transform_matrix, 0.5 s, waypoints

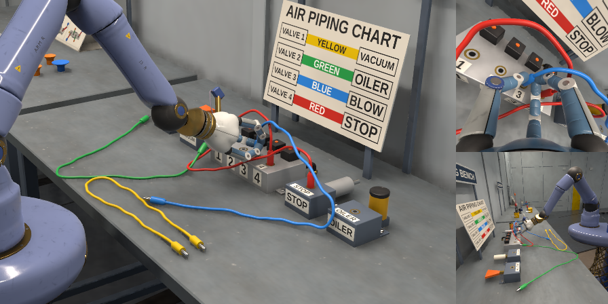R 605 321 82, 79 38 -48, 48 -87 11, 8, tips 0 -14 146, 9 8 144, -1 9 142. Base. Camera 273 -1147 714, 17 90 -40, 98 -18 1
matrix: 0.375 0.477 0.795 0.605 0.312 -0.872 0.377 0.321 0.873 0.107 -0.476 0.082; gripper: 0.008; thumb: 0.000 -0.014 0.146; index: 0.009 0.008 0.144; middle: -0.001 0.009 0.142
base: 0.000 0.000 0.000

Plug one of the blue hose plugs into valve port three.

matrix: 0.381 0.479 0.790 0.605 0.316 -0.871 0.376 0.322 0.869 0.106 -0.484 0.076; gripper: 0.032; thumb: 0.000 0.017 0.124; index: -0.023 -0.014 0.113; middle: 0.024 -0.014 0.114
